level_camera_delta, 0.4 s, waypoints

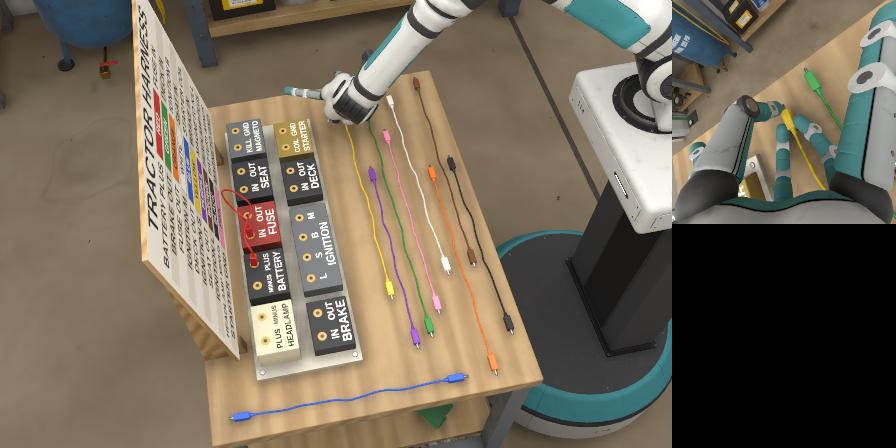R -44 1137 1075, -13 71 70, 13 71 -69, 21, tips 0 -17 146, 111 -36 131, 13 15 147, -12 14 147, -112 -36 130. Base. Camera 1171, -4 84 55, 100 5 0

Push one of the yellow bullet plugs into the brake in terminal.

R499473500500500500497t500499501i503499497m495499499r505500499l498500499
